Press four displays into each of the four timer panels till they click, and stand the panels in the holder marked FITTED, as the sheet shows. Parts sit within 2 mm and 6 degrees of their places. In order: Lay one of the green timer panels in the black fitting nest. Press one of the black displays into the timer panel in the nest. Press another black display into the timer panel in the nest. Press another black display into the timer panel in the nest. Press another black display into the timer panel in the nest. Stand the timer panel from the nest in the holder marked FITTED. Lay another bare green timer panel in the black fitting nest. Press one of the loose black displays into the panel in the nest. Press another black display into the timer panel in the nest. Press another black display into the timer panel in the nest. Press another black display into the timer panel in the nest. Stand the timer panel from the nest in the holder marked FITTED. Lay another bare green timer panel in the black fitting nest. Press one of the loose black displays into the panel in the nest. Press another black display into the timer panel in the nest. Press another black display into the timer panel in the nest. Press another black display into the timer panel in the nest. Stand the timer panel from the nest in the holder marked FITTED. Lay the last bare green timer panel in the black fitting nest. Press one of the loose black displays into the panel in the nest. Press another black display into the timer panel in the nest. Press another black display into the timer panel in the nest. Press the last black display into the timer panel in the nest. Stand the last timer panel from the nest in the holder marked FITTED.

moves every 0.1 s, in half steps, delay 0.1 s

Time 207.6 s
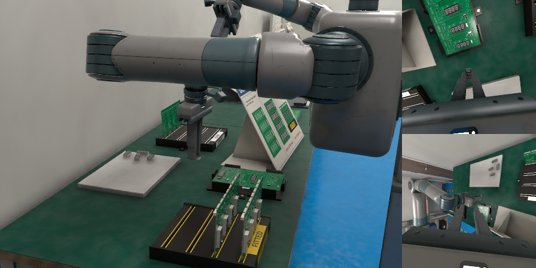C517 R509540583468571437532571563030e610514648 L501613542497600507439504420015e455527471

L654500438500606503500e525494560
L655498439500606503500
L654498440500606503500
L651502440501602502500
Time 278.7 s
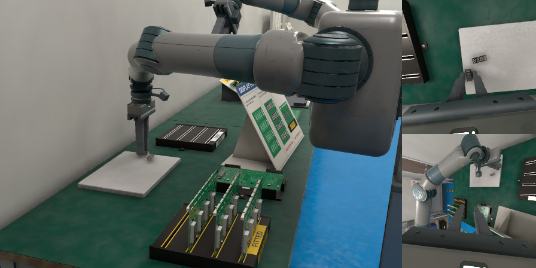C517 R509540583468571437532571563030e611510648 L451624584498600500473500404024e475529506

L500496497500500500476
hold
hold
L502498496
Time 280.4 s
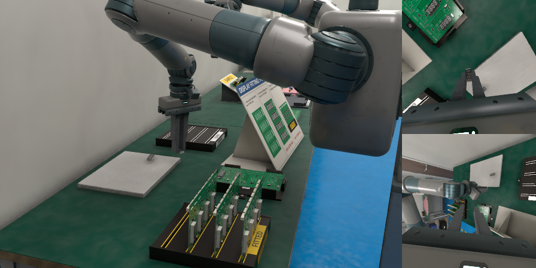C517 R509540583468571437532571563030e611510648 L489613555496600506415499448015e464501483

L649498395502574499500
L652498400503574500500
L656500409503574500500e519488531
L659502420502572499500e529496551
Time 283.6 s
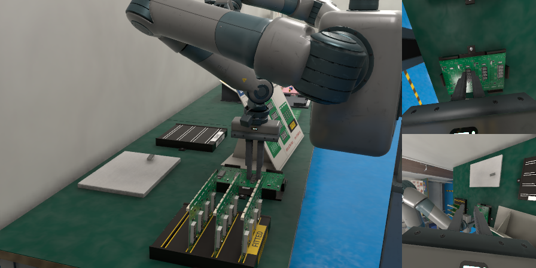C517 R509540583468571437532571563030e611510648 L539622527501600505405500531015e474504501

hold
hold
L500504497
hold
hold
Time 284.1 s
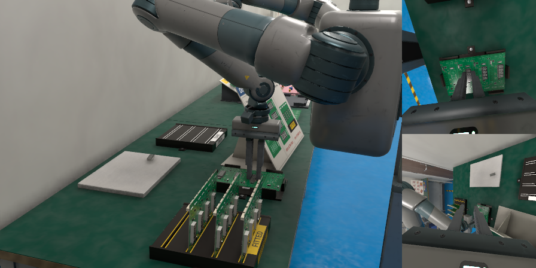C517 R509540582468571437532571563030e611510648 L539622527500600502405500531015e476503502

L500506497
L502510499500502500500
L502512499
L502514499
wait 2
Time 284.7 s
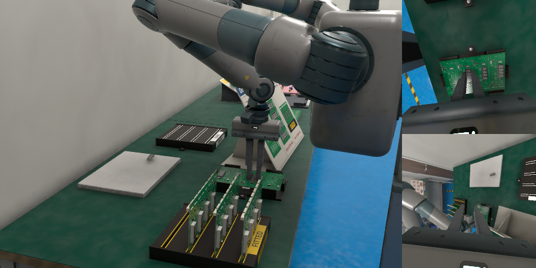C517 R509540582468571437532571563030e611510648 L539623527500600502405499532015e476503503

L503506498
L503502498
L503500498
hold
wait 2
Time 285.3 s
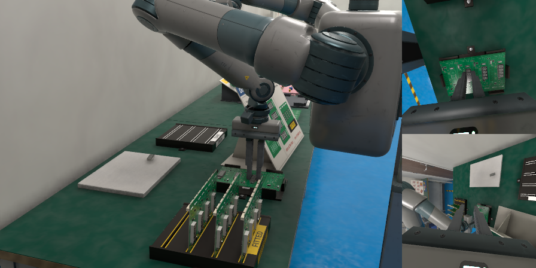C517 R509540583468571437532571563030e611510648 L539623527500600502405499532015e476503503

hold
L503500498500500500510
L503500498500500500505
hold
hold
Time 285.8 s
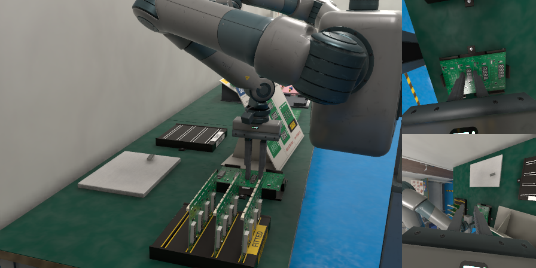C517 R510540583468571437532571563030e611510648 L539623527500600502405500532025e476504503

hold
hold
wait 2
L500494497
L500484497
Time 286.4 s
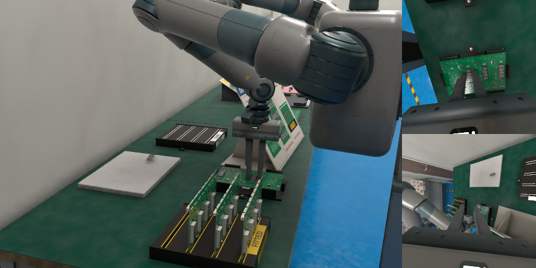C517 R509540583468571437532571563030e611510648 L539623527500600502405500532020e476503503

L492472499500488500500
L480460502500468500500e486466470
L454458508500440500500e477466453
L427464518500414500500e462474436
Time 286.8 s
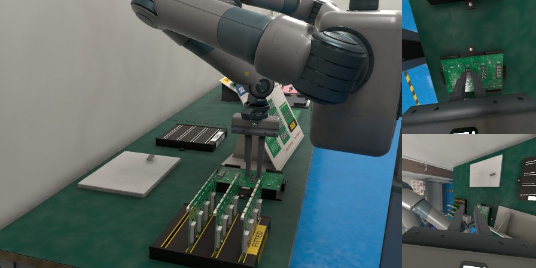C517 R509540583468571437532571563030e611510648 L537618528500600502402500522020e474499499

L402476525500396500500e454488427
L390486531500388500500e456498431
L387494538500386500500e463504441
L391496543500386500500e472508454
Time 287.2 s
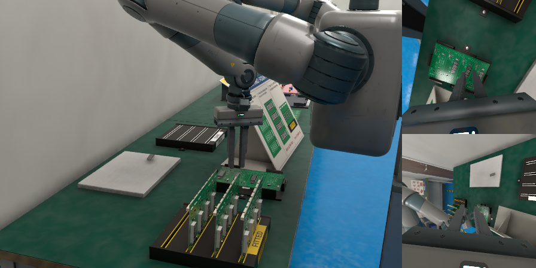C517 R509540582468571437532571563030e611510648 L521614532499600501407500464020e467497487

L394496551500386500500e479510466
L397494555500386500500
L398496560501386502500
L399496562501386502500
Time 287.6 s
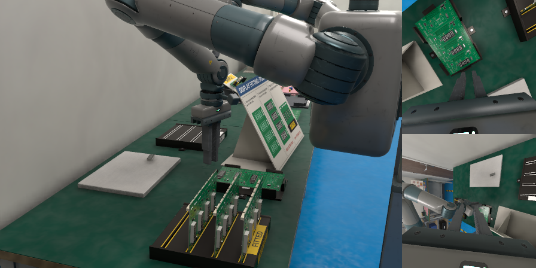C517 R509540583468571437532571563030e611510648 L503614541500600500448500414020e464499482

L400496563501386502500
L402496566500386500500e504514517
L404496568500386500500
L405494570501386502500
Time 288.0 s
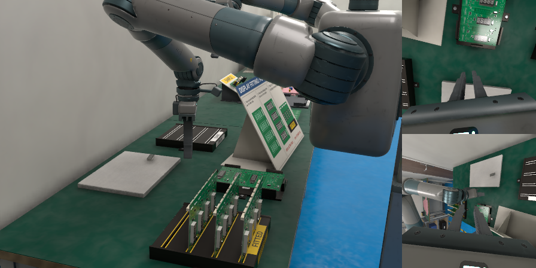C517 R509540583468571437532571563030e611510648 L487614552500600499512500401020e464501484

L406494569501386502500
L406496569501386502500
L410500563503394500500
L420504557501406502500
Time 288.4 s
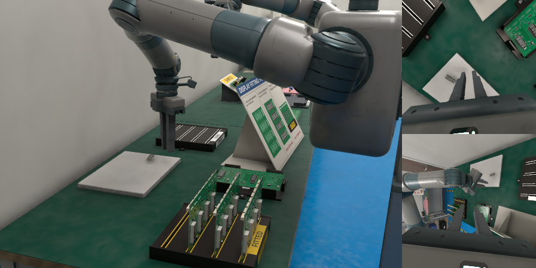C517 R509540583468571437532571563030e611510648 L471613564500600499571499429020e467506490

L438508544501424502500
L457512533501444502500
L474512518502462503500
L487510509501478502500
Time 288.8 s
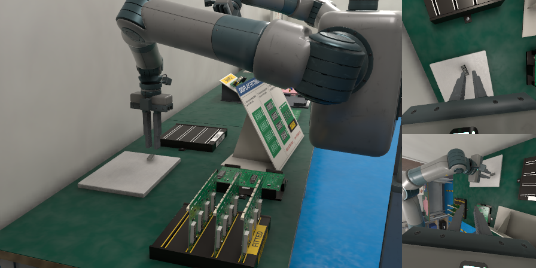C517 R509540583468571437532571563030e611510648 L461615572501600499594499465020e469510496

L494506502501488502500
hold
hold
hold
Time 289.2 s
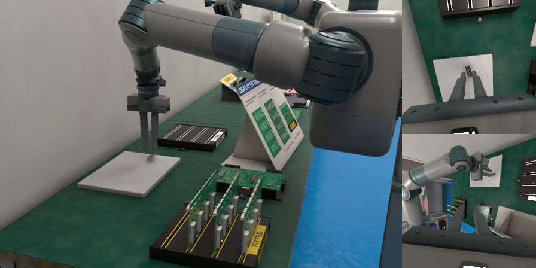C517 R509540583468571437532571563030e611510648 L459616572500600500596500472020e469511496

hold
hold
L502520496500500500507
L503538498
L503544498
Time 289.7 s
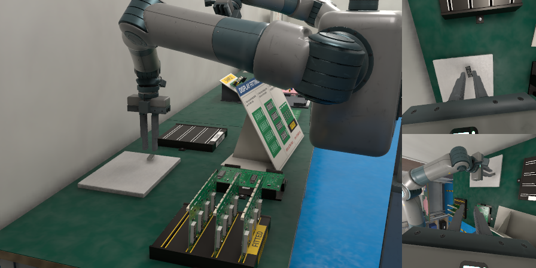C517 R509540583468571437532571563030e611510648 L459619572500600499596500472027e469513497

L502534499
L500520497503500500500
L500510497
hold
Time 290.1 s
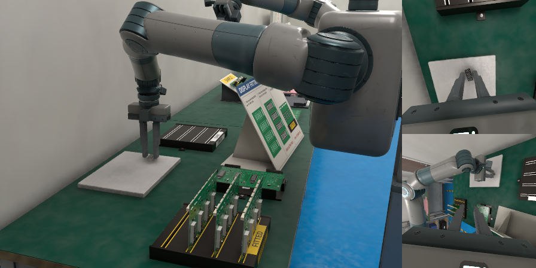C517 R509540583468571437532571563030e611510648 L459624573500600500596500472027e469516497

hold
hold
L500498497500500500473
hold
hold
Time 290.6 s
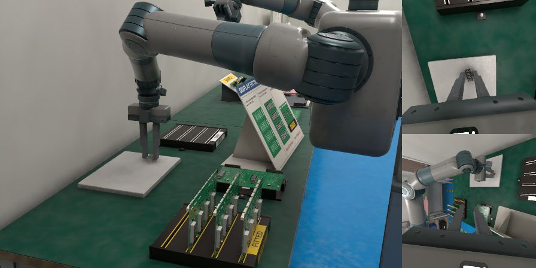C517 R509540583468571437532571563030e611510648 L459624573500600500596500472015e469516497

hold
L502496499
L502486499
L504472495500504500500
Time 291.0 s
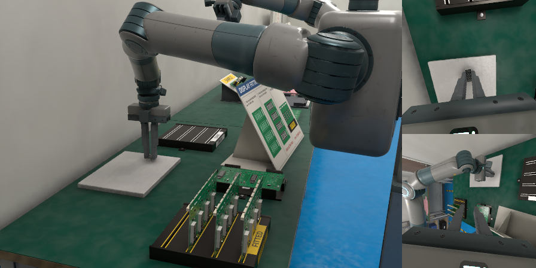C517 R509540583468571437532571563030e611510648 L459624573500600500596500472015e469516497

L512456489500522500500
L525444477498546501500
L553446458498574501500
L580456436498594501500
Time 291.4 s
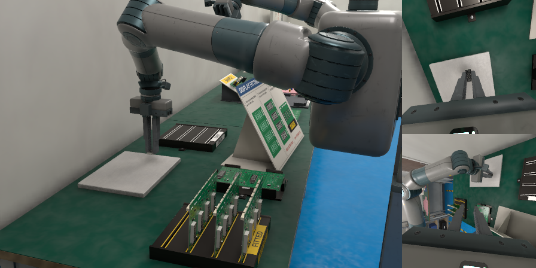C517 R509540583468571437532571563030e611510648 L463616570499600500588501452015e468509494

L599474422497606502500
L606486415496612501500
L612494416496614501500
L612496416497614500500
